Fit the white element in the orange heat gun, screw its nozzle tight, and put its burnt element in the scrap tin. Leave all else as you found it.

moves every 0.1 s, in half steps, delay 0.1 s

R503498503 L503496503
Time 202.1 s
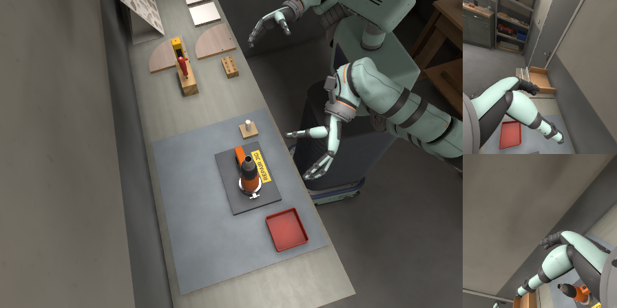C562 R514624404487494401405529510080t513490603i518589604m503590605e535624516 L526637322413545481466472590081t513510603i518411604m503411605e617639324

B500504501
B501515503
B502529505
B502541507
B502550509
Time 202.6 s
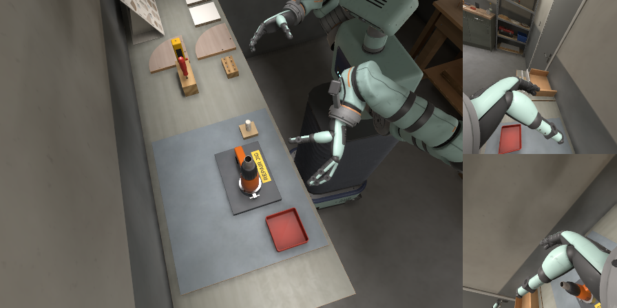C562 R515624393489493401405530509080t513490603i518589604m503590605e536624503 L529636312413545479464473589081t513510603i518411604m503411605e620639312

B503557510
R504496499 B503559510
B503556510
B502550509
B502542508
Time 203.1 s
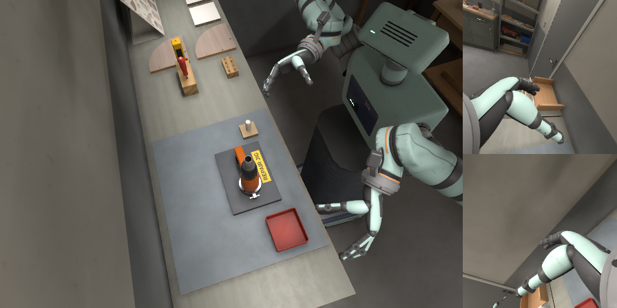C562 R523624355492494400405529506080t513490603i518589604m503590605e539624470 L540637275414545476461471588081t513510603i518411604m503411605e631639282

B502530505
L499494511 B501516503
hold
hold
hold
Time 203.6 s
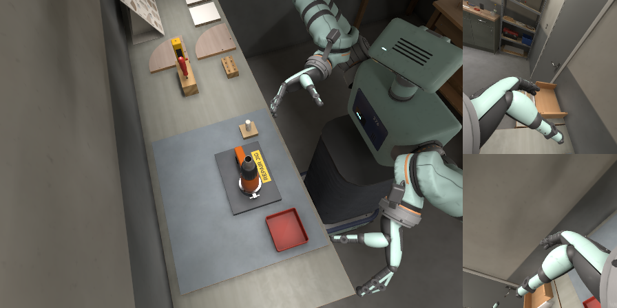C562 R525624348493494400405529504080t513490603i518589604m503590605e540625462 L543637267414545475460472587081t513510603i518411604m503411605e633638275

hold
hold
hold
hold
hold
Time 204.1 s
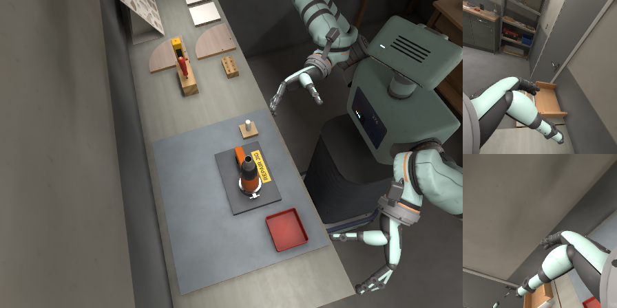C562 R525624346494494400404529505080t513490603i518589604m503590605e540624461 L543637266414545475460472587081t513510603i518411604m503411605e634639274

hold
hold
R503498501
R503500497501498496500
R507506496499496490500
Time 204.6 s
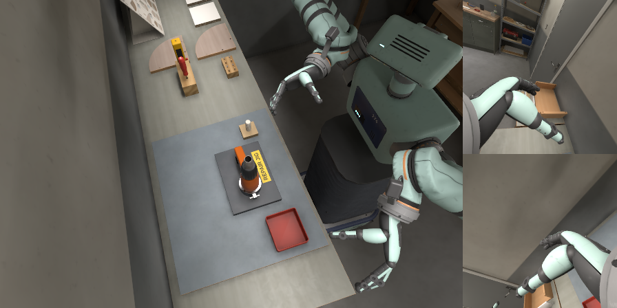C562 R525624347494494400405531504080t513490603i518589604m503590605e540625461 L543637267414545475460472587081t513510603i518411604m503411605e634639274

R509512495498494482500e499500496
R512516492497492473500e501498496
R517520488497490467500e498500494
R521522487497486459500e497502492
R526522483493486449500e494504494
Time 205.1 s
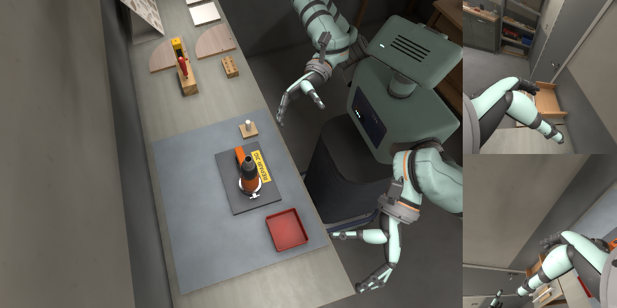C562 R529630343501492400417556495080t513490603i518589604m503590605e539625459 L543637267414545475460472587081t513510603i518411604m503411605e634639274

R531522481491486442500e493504492
R536518481489484436500e495504491
R540510480488484428500e494504489
R542500479485486419500e494504487
R539488478480488412500e492504488
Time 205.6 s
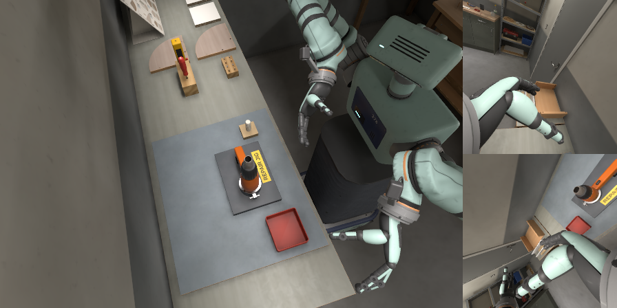C562 R539633337504477403471593477080t513490603i518589604m503590605e538625457 L543637267414545475460472587081t513510603i518411604m503411605e633639274

R535478480477492407500e491506486
R527466480475494401500e491506486
R513456481473498395500e489508485
R494446483469502390500e487510486
R478442486468506386500
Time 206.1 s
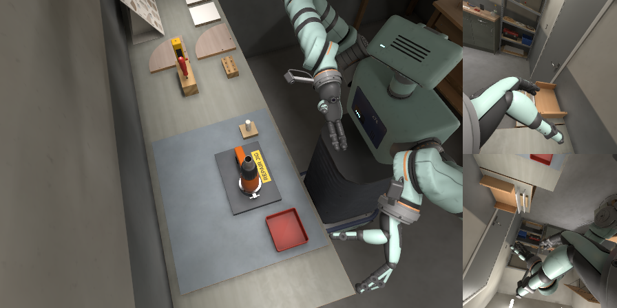C562 R542623330474461412559566454080t513490603i518589604m503590605e536626453 L543637267414545475460472587081t513510603i518411604m503411605e634639274

R456444490468512386500
R436450492465516385500e488512483
R419464498462522384500e485514482
R405482505465528385500
R396500512466532389500
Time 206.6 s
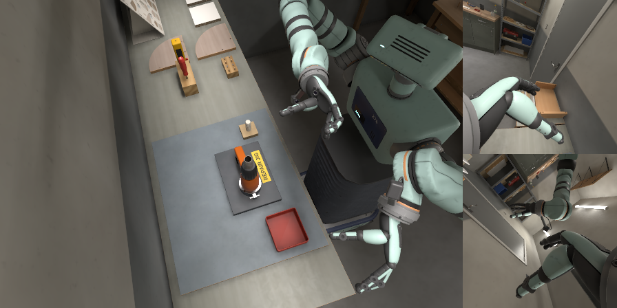C562 R521613329428491431567465435080t513490603i518589604m503590605e534628448 L543637267414545475460472587081t513510603i518411604m503411605e634639274

R396522518468536393500
R401542525471540396500
R411560530475544401500
R424574537478546406500
R440586540484548410500
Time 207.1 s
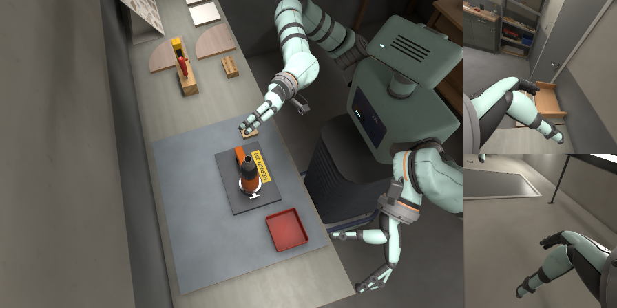C562 R494629336427551455479420443080t513490603i518589604m503590605e532631444 L543637267414545475460472587081t513510603i518411604m503411605e634639274

R457592542489550417500
R474596543491552425500
R490596544498554431500e493512473
R502588544502550438500e488518472
R512580540505546447500e491516474
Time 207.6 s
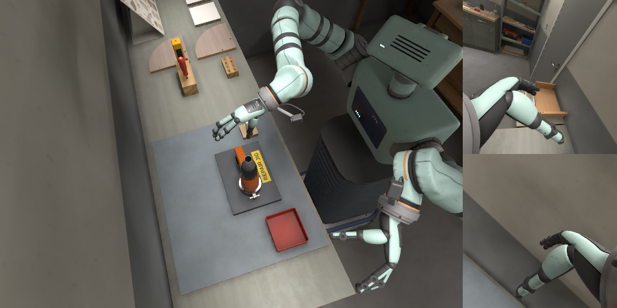C562 R489660349466592480410462481080t513490603i518589604m503590605e530633439 L543637267414545475460472587081t513510603i518411604m503411605e634639274

R519570538510542454500e493514473
R525558536512536460500e493514475
R527546531512530468500e495512479
R524536526512524475500e495512480
R520528523510518480500e495510485
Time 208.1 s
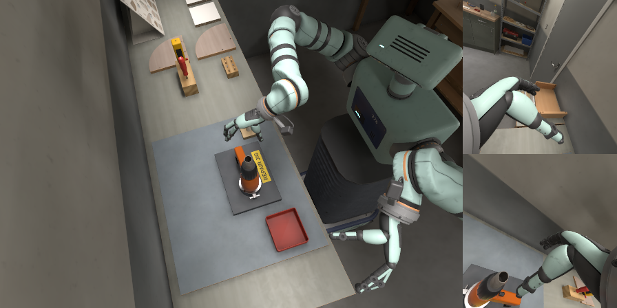C562 R495674357491599495401491506080t513490603i518589604m503590605e528637434 L543637267414545475460472587081t513510603i518411604m503411605e634639274

R517520518509514484500e496510489
R513510513507508489500e497508491
R509506508504504494500e498506494
R506500504
hold
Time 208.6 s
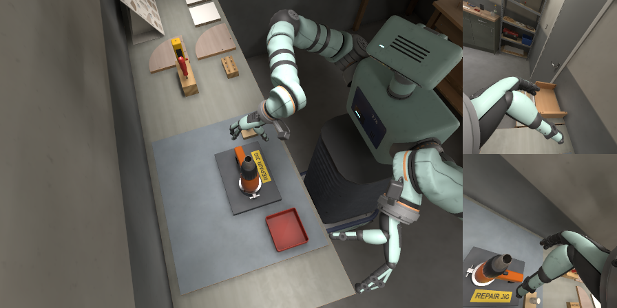C562 R498678360500600500401500513080t513490603i518589604m503590605e528638432 L543637267414545475460472587081t513510603i518411604m503411605e634639274

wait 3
R501496504
R502494506
hold
hold
R503498501500502500500t500501501i500499501m500498500 L499508509497508499500t500499501i500501501m500502500
